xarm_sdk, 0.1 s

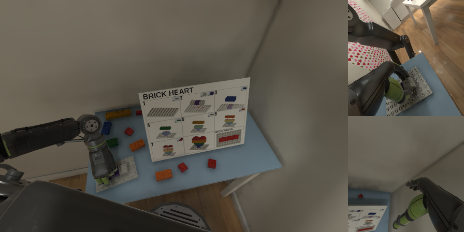R 585 -109 550, -1 0 -100, 100 0 -1, 96, tips 15 -12 123, 21 106 124, 4 106 125, -13 107 122, -28 104 102. L 201 320 25, -2 0 -100, 83 55 -1, 26, tips 16 -26 124, 24 -67 125, 6 -66 125, -10 -42 56, -22 -42 51. Base. Camera 94 20 651, 58 15 -80, 25 -97 0
right.set_servo_cartesian([584.8, -109.0, 549.6, -179.7, 0.2, 90.0])
right.set_gripper_position(850)
right.move_thumb(14.9, -12.0, 123.1)
right.move_index(21.1, 105.6, 124.2)
right.move_middle(3.9, 106.2, 125.3)
right.move_ring(-12.5, 106.7, 121.6)
right.move_little(-28.1, 104.4, 102.2)
left.set_servo_cartesian([201.4, 319.6, 25.4, -179.2, -0.4, 123.6])
left.set_gripper_position(227)
left.move_thumb(15.6, -26.0, 123.8)
left.move_index(23.5, -66.9, 125.1)
left.move_middle(5.9, -66.4, 125.1)
left.move_ring(-10.0, -42.5, 56.0)
left.move_little(-21.8, -41.6, 51.3)
base.move(0.0, 0.0, 0.0)

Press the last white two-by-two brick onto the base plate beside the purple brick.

right.set_servo_cartesian([585.1, -109.0, 549.5, -179.7, 0.2, 90.0])
left.set_servo_cartesian([201.7, 319.3, 25.2, -179.2, -0.4, 123.6])
left.set_gripper_position(108)
left.move_thumb(15.6, -25.0, 123.8)
left.move_index(23.5, -65.9, 125.1)
left.move_middle(5.9, -65.4, 125.1)
left.move_ring(-10.5, -42.0, 56.4)
left.move_little(-21.1, -40.7, 52.1)
base.move(0.0, -0.1, 0.0)
